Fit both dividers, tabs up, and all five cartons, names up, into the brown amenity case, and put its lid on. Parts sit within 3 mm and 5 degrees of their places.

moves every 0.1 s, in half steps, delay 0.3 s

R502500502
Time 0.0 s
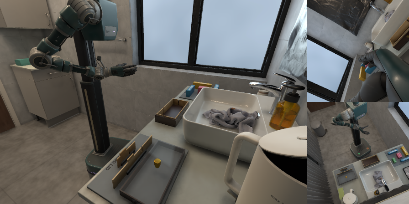C525 R455551513570483569570502429096t515488623i521606624m504606625r487607622l472604602e345530455

hold
Ri501500500r500489501l500498501
Ri502500500m501500500r500458494l502476507
Rm502500500r502436467l506446496
Rm502500500r503448447l507438468
Ri501500500r502476454l504461454
Rr501496475l502487462
Rr500500493l500501483
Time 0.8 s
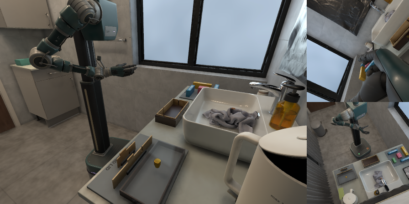C525 R455551514570483569570502429096t515488623i523605624m505606625r488564615l474579609e345530455

hold
Rr500500498l501500498e508504487
Re519512468
Re529518456
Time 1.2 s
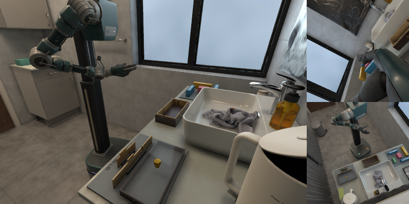C525 R455551514570483569570502429096t515488623i524605624m506606625r490540568l478539562e345530455

R504500501e533520452
Re533516456
hold
hold
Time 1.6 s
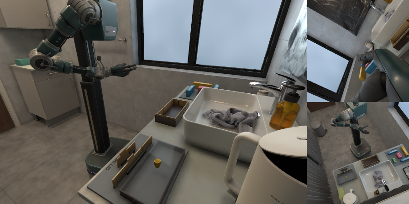C525 R455551513570483569570502429096t515488623i524605624m506606625r490540566l479539560e349533450

hold
hold
hold
B501501499
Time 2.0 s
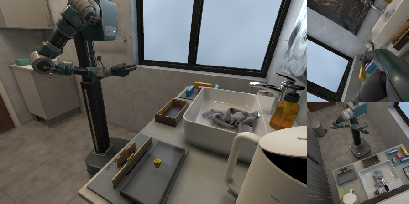C525 R455551513571483569570502429096t515488623i524605624m506606625r490540566l479539560e353535445

R502500502 B505507496
B511516491
B519527486
B526536481
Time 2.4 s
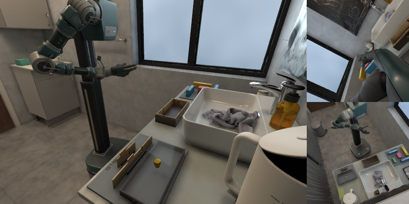C525 R455551513571483569570502428096t515488623i524605624m506606625r490540566l479539560e353535445

B531544477
B534548474
B536551472
B537551471
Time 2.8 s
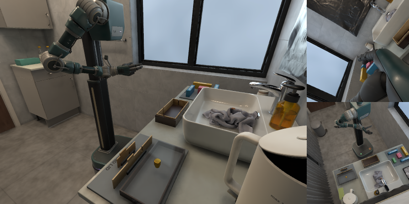C525 R468551521574483565566501425096t515488623i524605624m506606625r490540566l479539560e361535455

B537550472
B534547474
B530541477
B524534481
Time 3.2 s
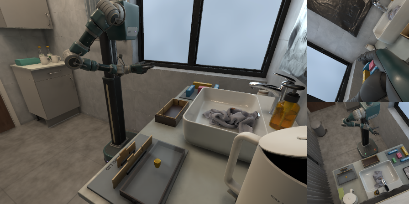C525 R490551532579483559560502420096t515488623i524605624m506606625r490540566l479539560e377535475

B518526486
B511516491
B504506496
hold
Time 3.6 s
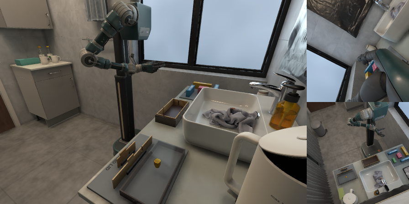C525 R509551539583483553554502416096t515488623i524605624m506606625r490540566l479539560e393535491

hold
hold
hold
hold
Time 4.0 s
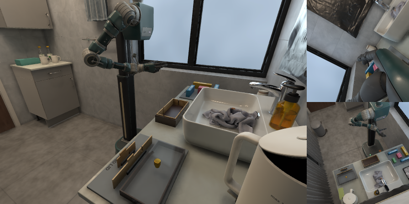C525 R511551540583483552553502415096t515488623i524605624m506606625r490540566l479539560e397535494

R504504501 B500500500
R502514500e498512498
R500528500e498528498
R502540500e500540498
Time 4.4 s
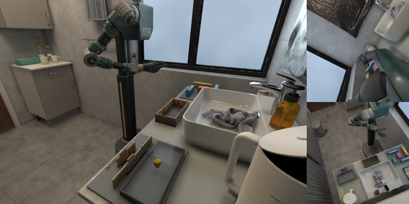C525 R511551540583483552553502415096t515488623i524605624m506606625r490540566l479539560e396535494

R502550500e502544498
R502552502e502546498
R502548502e502544498
R504544501e500542498
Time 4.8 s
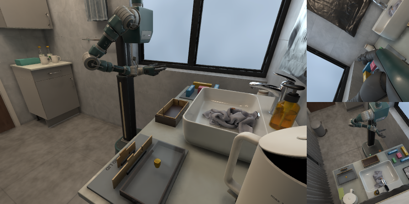C525 R511557540583483553553501416096t515488623i524605624m506606625r490540566l479539560e396540494

R502540500e498540500
R502542500e498540500
R502542502e500540498
R502540502e500540498
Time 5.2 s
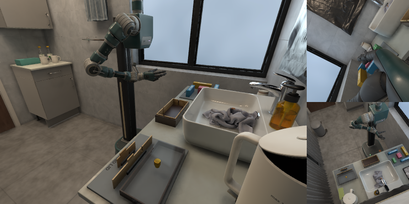C525 R511568540583483552553501415096t515488623i524605624m506606625r490540566l479539560e397550494

R502540502e498540500
R502538500e498540500
R502528500e494536499
R502514500e496522499
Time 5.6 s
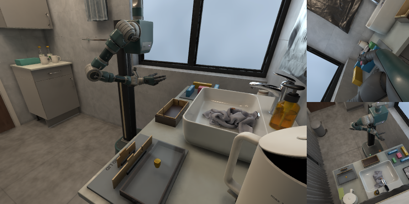C525 R511578540583483552553502415096t515488623i524605624m506606625r490540566l479539560e397559494

hold
hold
hold
hold
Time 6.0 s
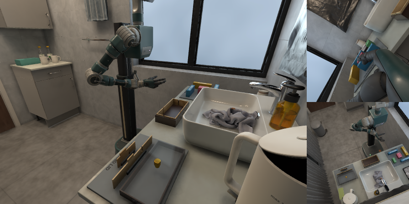C525 R511582540583483552553502415096t515488623i524605624m506606625r490540566l479539560e396566494

hold
Re516508474
R502500502e529516454
Re536518449
R504502503e538516451
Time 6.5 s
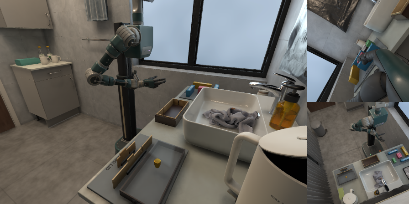C525 R511582540583483552553502415096t515488623i524605624m506606625r490540566l479539560e396566494

Ri500498501e541516454
R505498493500498502500t500506501i500491501m500494500e529506456
R508492475497498504500t500511501i500486501m500488500e510492459
R515484452495496507500t500512501i500488500m500488500e495476453
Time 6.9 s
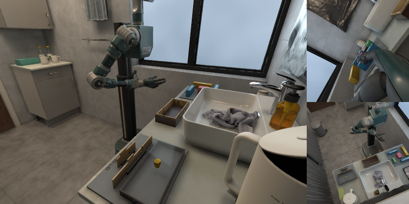C525 R511582540584483552553502415096t515488623i524605624m506606625r490540566l479539560e403570484

R523476429492496511500t500513500i500490499m500488500e491462438
R525472413492496513500t500513500i500489500m500488500
R528468405490494515500t500513500i500488500m500488500
R531466403490494515500t500513500i500487500m500488500
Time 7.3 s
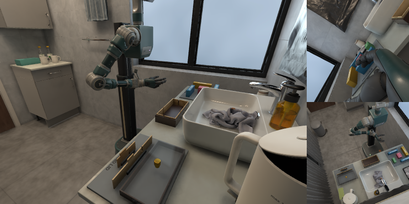C525 R513580532583488554555502416079t515499624i524591625m506595625r490540566l479539560e407568475

R531466403490494515500t500511500i500488500m500488500
R531468403488496514500t500510500i500488500m500488500
R531466403488496514500t500509500i500489500m500488500
R531466403490496515500t500509500i500495500m500489500
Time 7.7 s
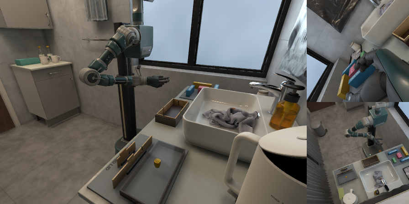C525 R518574514582500558558502418052t515513624i524578625m506582625r490540566l479539560e406556457

R530468405490494515500t500509500i500496500m500495500
R530468405488494514500t500503500m500496500
R531468403488496514500t500501500i500499500m500499500
R527470403488496514500t500504499i500497499m500496499r500501499l500500499
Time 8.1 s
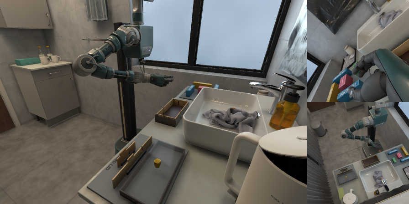C525 R525566489578515561561502421025t515526624i524565625m506566626r490540566l479539560e410537439

R523472402488494514500t500502500i500499500m500499500r500501500
R516476403485494516500t500504499i500498499m500498499
R508480404485494518500t500500501i500501500m500501500
R500486405483494516500
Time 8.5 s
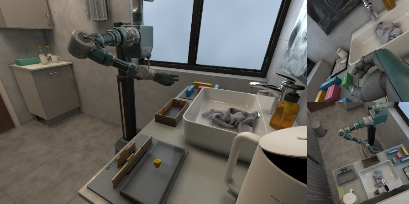C525 R531561470574527562564501423020t515529624i524563625m506563625r490540566l479539560e416512428

R494492408483494516500l500500501
R485498409483494518500
R477502410483496518500
R470504417481494517500t500500499
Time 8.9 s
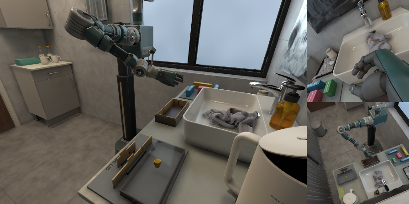C525 R533556448566543562568501427017t515531625i524563625m506563625r490541566l479539559e419491428

R467508424481492517500
R462510428483492518500
R458514429483494518500
R456516431482494515500
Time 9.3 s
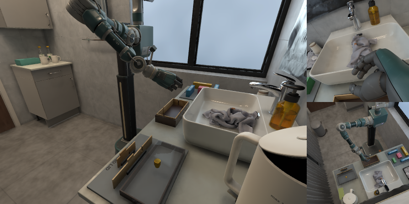C525 R527557426555561557572500430017t515531625i524563625m506563625r490541566l479539560e424475430

R455516433482492515500
R456516431482492515500
R456516431480494515500e535496495
R455516433480494515500
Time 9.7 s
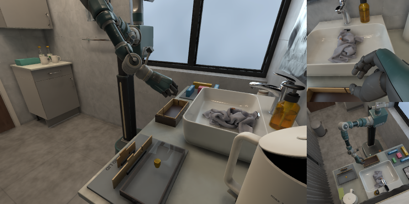C525 R519560412545572552575501434017t515531624i524563625m506563625r490541566l479539560e435465431

R455516433480492515500
R455516433480492513500
R455516433480494513500
R455516433480494515500
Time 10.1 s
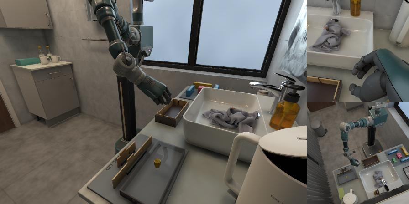C525 R508565394532585542579501439017t515531624i524563625m506563625r490541566l479539560e442463431

R455516433480494515500
R457516433480492513500
R455516433478492513500
R453516432478494513500
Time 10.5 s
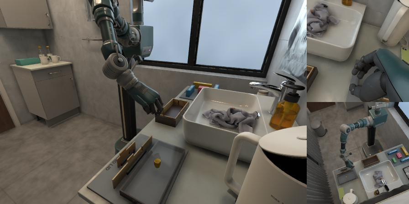C525 R498569378520593530582501443017t515531624i524563625m506563625r490541566l479539560e445466428

R455516435478494513500
R457516437478494511500
R457514439480494511500
R461510448482494510500
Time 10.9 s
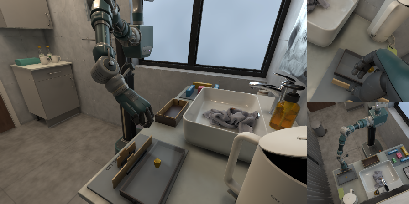C525 R488573361509598516585500448017t515531624i524563625m506563625r490541566l479539560e446473425

R473508464487496508500
R485504480491498505500
hold
hold
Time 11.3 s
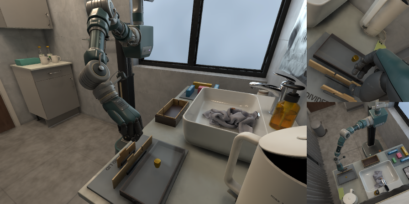C525 R479576348501600503588500452017t515531624i524563625m506563625r490541566l479539560e446481423

hold
hold
hold
R499496508
hold
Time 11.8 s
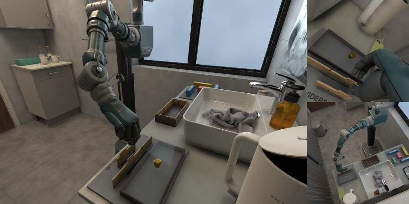C525 R478577346500600500588500452017t515531624i524563625m506563625r490541566l479539560e446483422

R499496508
hold
hold
hold
B499498501
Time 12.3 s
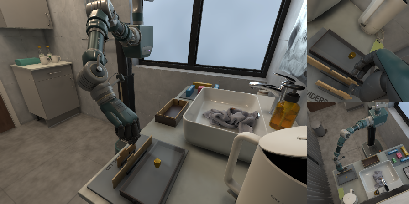C525 R478577346500600500588500452017t515531624i524563625m506563625r490541566l479539560e446482422

B498494503
B496488506
B494482509
R498498502 B493476512
B491471514
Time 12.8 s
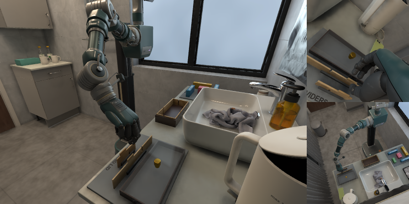C525 R478576346500600500588500453017t515531624i524563625m506563625r490541566l479539560e445482422

B490467516
B489464518
B488461519
B487459520
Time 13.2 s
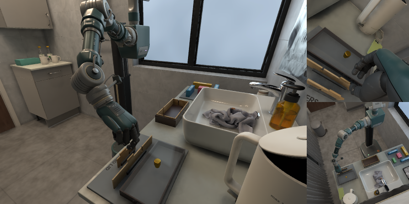C525 R478577339500600500590500456017t515531624i524563625m506563625r490541566l479539560e442483414

B487457522
B487456522
B487456522
B487457522
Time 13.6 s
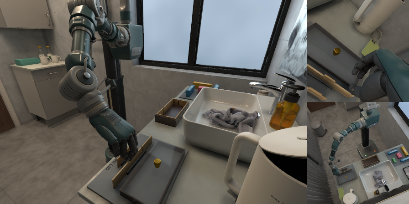C525 R478577330500600500592500460017t515531624i524563625m506563625r490541566l479539560e438482401

B487458521
B487460520
B488462519
B489466517
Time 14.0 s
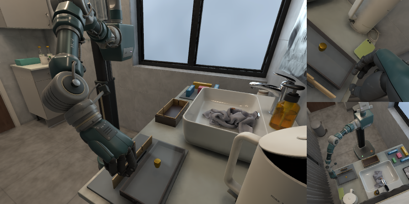C525 R478577317500600500594500466017t515531624i524563625m506563625r490541566l479539560e434482385

B491470515
B493475512
B494480510
B495486507
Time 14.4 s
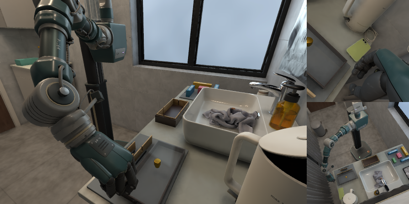C525 R479577304500600500596500473017t515531624i524563625m506563625r490541566l479539560e431482372

B497491505
hold
hold
hold
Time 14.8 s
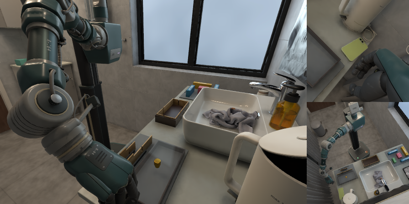C525 R480577298500600500597500476017t515531624i524563625m506563625r490541566l479539560e430482364

hold
hold
R499498520488502496500
R502498539479502495500
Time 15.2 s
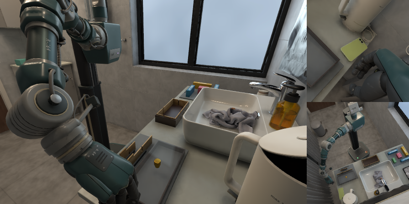C525 R481576298500600500597500476017t515531624i524563625m506563625r490541566l479539560e430482363

R501496545476502496500
R498498538478502497500
R501500535480504497500
R501500535480504497500
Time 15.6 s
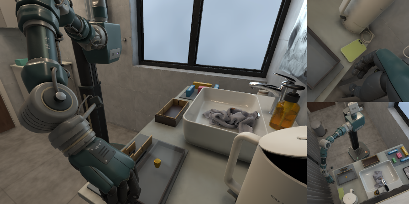C525 R481576301502600492597496475017t515531624i524563625m506563625r490541566l479539560e425478364

R499500534480502497500
R501500536482502497500
R504498539482504497500
R506496541484504498500
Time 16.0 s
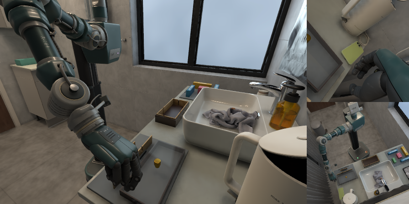C525 R481576306503598478596491473017t515531624i524563625m506563625r490541566l479539560e411476364

R506496541484504498500
R504498541484506496500
R504498541484506496500
R501496549498508498500
